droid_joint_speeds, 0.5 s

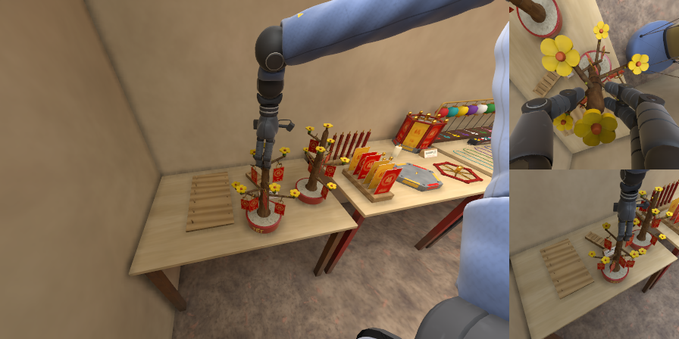R joints 137 34 -125 119 -67 30 17, 658 -179 363, 0 0 -100, -88 48 0, 32, tips 0 -28 177, 15 27 178, -15 27 178. Torso joints 557. Base. Head -12 37. Camera 141 -24 727, 78 -16 -60, -21 -98 0

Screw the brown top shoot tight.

[0.00, 0.00, 0.00, 0.00, 0.00, 0.00, 0.00, 0.86, 0.000, 0.011, 0.001, 0.000, -0.010, 0.000, 0.000, -0.009, 0.000, 0.000, 0.000, 0.000, 0.000, 0.00, 0.00]
